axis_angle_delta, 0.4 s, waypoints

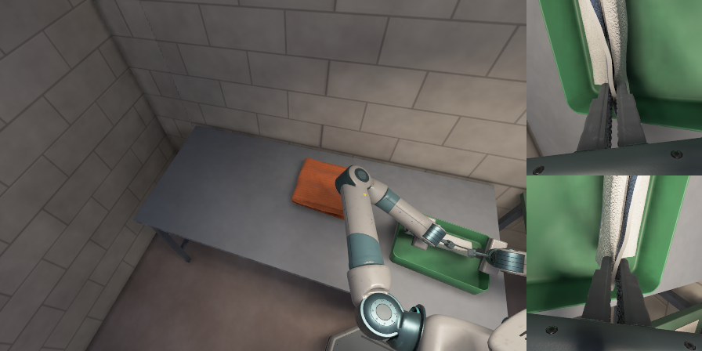R 572 -129 118, 46 0 -89, 89 -1 46, 8. L 575 107 118, 47 0 -89, -89 1 -47, 7. Base. Camera -134 386 1342, 48 33 -81, 44 -89 -10

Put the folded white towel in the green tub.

right position: -4.2 0.1 -3.9; rotation: 0.07 1.00 0.02 1.8; gripper: 0.5
left position: -4.1 0.1 -4.0; rotation: 0.05 1.00 0.01 1.8; gripper: 0.5
base: 0.0 0.0 0.0
